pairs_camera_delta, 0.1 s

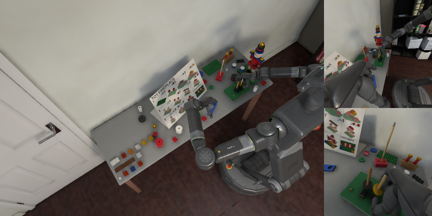R 605 -177 1851, -20 66 72, -63 -65 42, 29, tips 16 16 107, 16 77 108, 6 43 74, -10 40 66, -21 39 60. L 321 6 1487, 54 54 65, -37 84 -39, 67, tips 15 8 124, 15 -103 125, 7 -44 74, -10 -40 66, -21 -39 60. Base. Camera 1684, -8 -45 -89

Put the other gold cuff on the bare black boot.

R: position x=+0 y=+0 z=+0 grip=+1 thumb thumb_x=+0 thumb_y=+0 thumb_z=+0 index index_x=+0 index_y=-1 index_z=+0 middle middle_x=+0 middle_y=+0 middle_z=+0 ring ring_x=+0 ring_y=+0 ring_z=+0 little little_x=+0 little_y=+0 little_z=+0 | L: position x=+0 y=+0 z=+0 rotation rx=+0.0 ry=+0.1 rz=+0.0 grip=+5 thumb thumb_x=+0 thumb_y=+4 thumb_z=-1 index index_x=+0 index_y=-3 index_z=-1 middle middle_x=+0 middle_y=+0 middle_z=+0 ring ring_x=+0 ring_y=+0 ring_z=+0 little little_x=+0 little_y=+0 little_z=+0 | base forward=+0 left=+0 turn_left=+0.0
